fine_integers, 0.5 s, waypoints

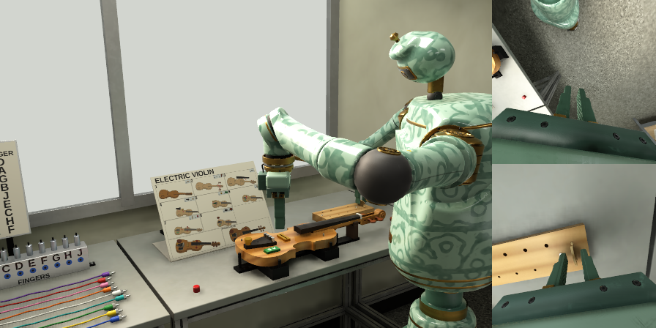R 199 -678 58, 0 0 -100, -76 -64 0, 26. L 419 299 314, -1 0 -100, -7 100 0, 13. Base. Camera 292 1284 684, 19 -95 -23, -98 -19 -3
19936,-67828,5783,28487,-13235,38,2574,41944,29938,31397,1106,-31345,12,1300,0,0,0

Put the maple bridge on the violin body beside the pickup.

19847,-67884,5243,28426,-13348,43,0,41984,29886,31331,966,-31314,24,1300,-8,22,-3
